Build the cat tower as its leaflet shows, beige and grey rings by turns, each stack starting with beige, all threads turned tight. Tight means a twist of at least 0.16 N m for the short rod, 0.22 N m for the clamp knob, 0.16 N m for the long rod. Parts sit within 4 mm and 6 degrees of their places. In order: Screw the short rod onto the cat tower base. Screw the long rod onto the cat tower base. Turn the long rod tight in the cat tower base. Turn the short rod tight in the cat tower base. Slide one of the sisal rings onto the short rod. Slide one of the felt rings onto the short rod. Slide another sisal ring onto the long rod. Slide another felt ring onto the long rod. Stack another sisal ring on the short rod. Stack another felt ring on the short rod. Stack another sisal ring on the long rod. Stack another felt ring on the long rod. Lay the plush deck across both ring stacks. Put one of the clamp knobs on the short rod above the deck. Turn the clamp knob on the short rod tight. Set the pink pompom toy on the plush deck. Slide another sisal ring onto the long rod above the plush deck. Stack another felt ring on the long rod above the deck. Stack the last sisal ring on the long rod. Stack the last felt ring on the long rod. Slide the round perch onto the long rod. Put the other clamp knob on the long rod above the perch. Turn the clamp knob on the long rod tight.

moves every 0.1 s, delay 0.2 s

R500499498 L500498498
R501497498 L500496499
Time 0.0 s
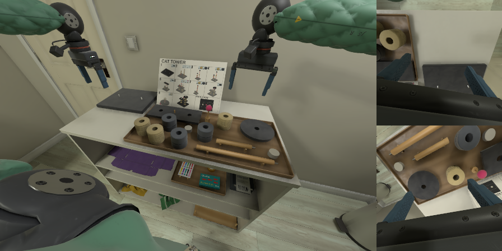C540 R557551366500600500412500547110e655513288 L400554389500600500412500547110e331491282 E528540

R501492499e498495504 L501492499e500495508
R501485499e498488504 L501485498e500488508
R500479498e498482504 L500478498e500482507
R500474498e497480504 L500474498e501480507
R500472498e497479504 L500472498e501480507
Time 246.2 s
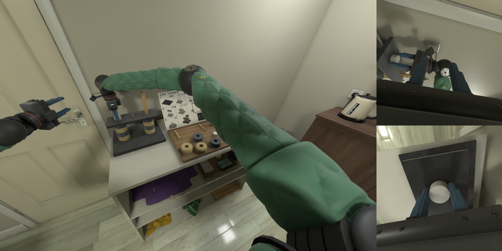C535 R390604423499600500459500591038e510531379 L361560385506500600500400500044e313580214 E478534

R506498499500556499500e484502494
R505498499500556499500e484502493
R505498498499557499500e483502493
R505498498499557499500e483502493
R505498497500557499500e483501493
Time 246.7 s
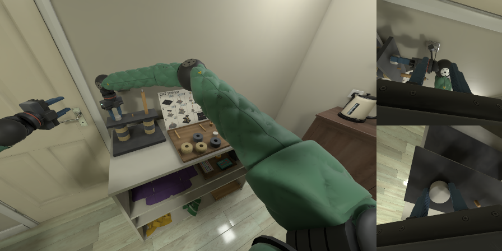C535 R390603424499600501566500575038e508525376 L361560385506500600500400500044e313580214 E478534

R504498497500557499500e483501492
R504498497499556500500e482501493
R503498497499556500500e483502493
R503498497499556500500
R502498497500557500500
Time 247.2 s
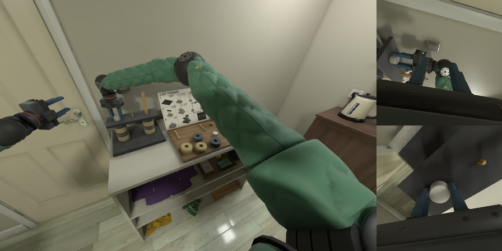C535 R390603424500600500600500492038e506520374 L361560385506500600500400500044e313580214 E478534

R502498497500556500500
R502498498500556500500
R501498498500557500500
R501498499500552500500
R501498499500534500500
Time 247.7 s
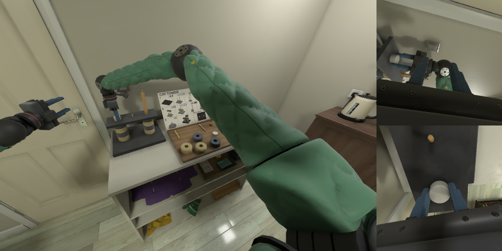C535 R390604424500600500543500410038e503515372 L361560385506500600500400500044e313580214 E478534

hold
hold
hold
R501498500500500500510
hold
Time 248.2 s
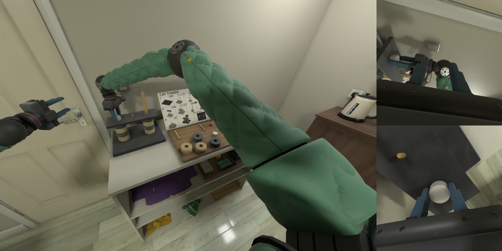C535 R390604424500600500494500400038e502512370 L361560385506500600500400500044e312580214 E478534

hold
hold
R502498499500496500500
R502498499500477500500e491516500
R502498499500456500500
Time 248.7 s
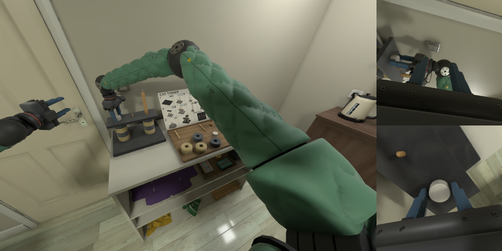C535 R390604424500600500496500400048e502512370 L361560385506500600500400500044e313580214 E478534

R502499499500445500500
R502499499500443500500
R502499499500445501500
R502498499500444501500
R502499499500443500500
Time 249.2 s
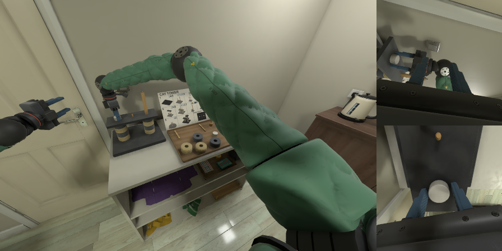C535 R390604423501600500571499429048e504516373 L361560385506500600500400500044e313580214 E478534

R501499499500444500500e490520501
R501498499500444500500
R501498499500445500500
R502499499500444500500
R502498500500444501500
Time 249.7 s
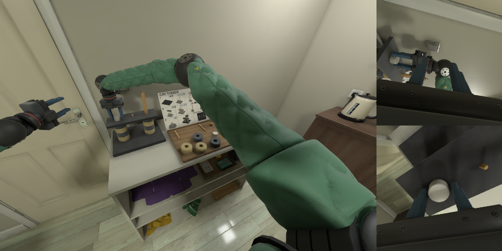C535 R390604423501600500597499525048e506522375 L361560385506500600500400500044e313580214 E478534

R502498500500445501500
R502499499500444500500
R501498498500443500500e489515498
R501499499500444500500
R501498499500443500500
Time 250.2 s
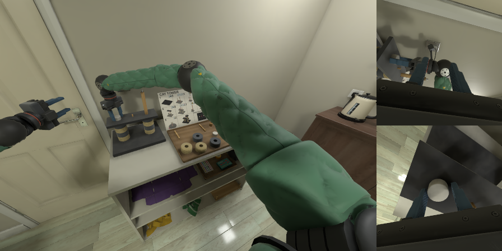C535 R390604423500600500528500596048e508528378 L361560385506500600500400500044e313580214 E478534

R502499499500444500500
R502498499500444501500
R502498500500445501500
R502499500500444500500
R502499499500443500500
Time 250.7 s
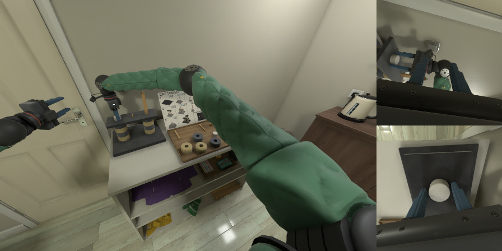C535 R390603423500600500432500573048e510532379 L361560385506500600500400500044e313580214 E478534

R501498499500444500500e488513497
R501498499500444500500
R501498498500444500500
R502499499500444500500
R502499499500444500500
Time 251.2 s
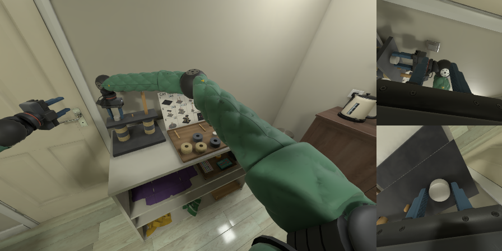C535 R390604423500600500405500468048e510537380 L361560385506500600500400500044e313580214 E478534

R502498499500447500500
R502498499500466500500e486508496
R501498499500488500500
R501498499
R502498499500500500460
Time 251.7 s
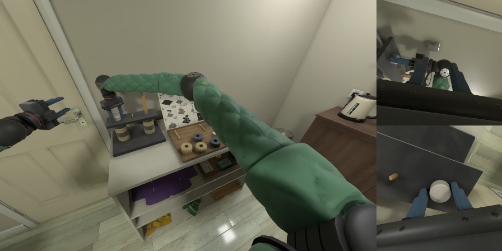C535 R390604423500600499449500414048e511538380 L361560385506500600500400500044e313580214 E478534

R502498499500501500460
R502498500500501500460
R502498500
R502498500501504501500
R502498500501523501500
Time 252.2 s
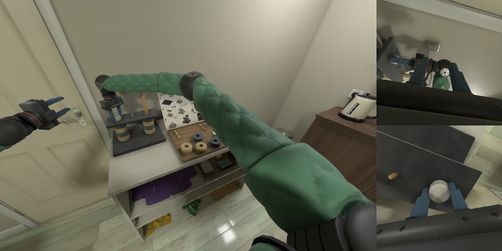C535 R390603423500600499449500414039e510538380 L361560385506500600500400500044e313580214 E478534

R502499500500544500500
R502499500500554500500
R502499500500557500500
R502499500500556500500e487498494
R502499500500557500500
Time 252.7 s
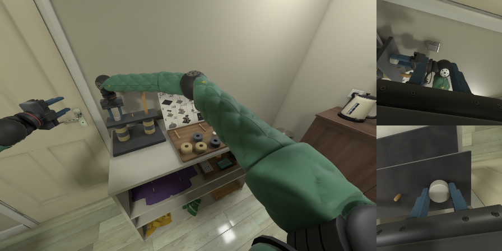C535 R390604423500600500405500470039e510537380 L361560385506500600500400500044e313580214 E478534

R503499500500557500500
R503499500500558500500
R503499500500556500500
R503499500500556500500
R503499500500557500500
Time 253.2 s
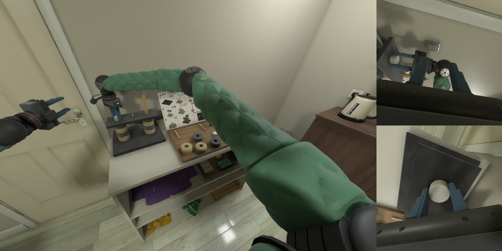C535 R390604423500600500426500567039e510533379 L361560385506500600500400500044e313580214 E478534

R504499500500557500500e486498494
R504499500500557500500e485498494
R504499500500557499500
R504499499500557499500
R504499499500556499500
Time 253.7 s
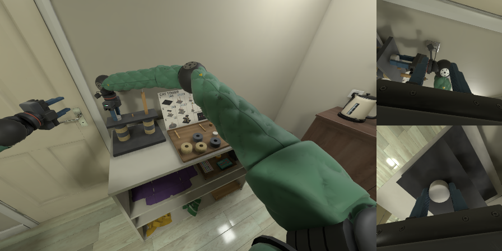C535 R390604424500600500520500598039e509528378 L361560385506500600500400500044e313580214 E478534

R504499499500558499500
R504499499500558500500
R503499499500557500500e483500493
R503499499500556499500
R503499498500556500500
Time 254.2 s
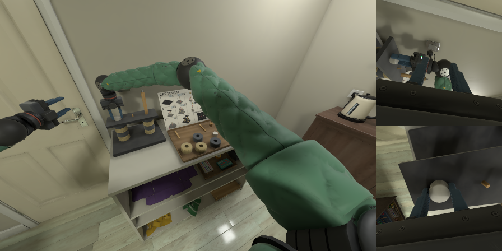C535 R390604424500600500595500532039e507523376 L361560385506500600500400500044e313580214 E478534

R503499498499556500500
R503499499499556500500
R503499498500557500500e482498491
R502499499500557500500
R502499499500556500500
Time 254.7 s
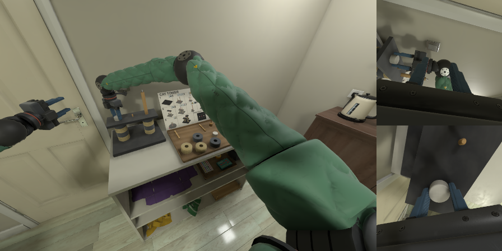C535 R390604424500600500582500443039e506520374 L361560385506500600500400500044e313580214 E478534

R502499499500557500500
R502499499500552500500
R502499499500533500500
R502499499500512500500
hold
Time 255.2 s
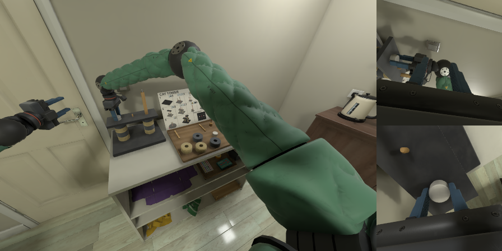C535 R390604424500600500499500400039e502513371 L361560385506500600500400500044e313580214 E478534

hold
R502499499500500500510
R502499499500500500509
hold
hold
R502497500500496500500
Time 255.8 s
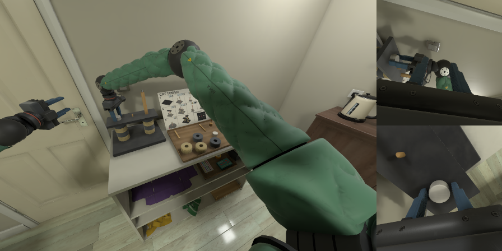C535 R390604423500600500495500400049e502512370 L361560385506500600500400500044e313580214 E478534

R502497500500477500500
R502498499500457500500
R502499499500446500500
R501500499500443500500
R501499500500444500500e492523503
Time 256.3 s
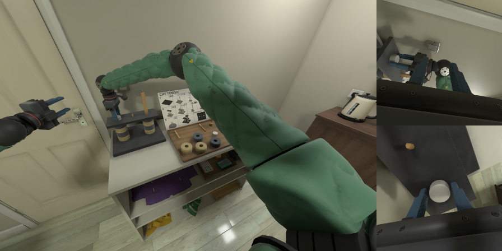C535 R390604424500600500536500407048e504516372 L361560385506500600500400500044e313580214 E478534

R502498499500443500500
R502498499500445500500
R502499499500445501500
R502499499500444501500
R502499499500444500500
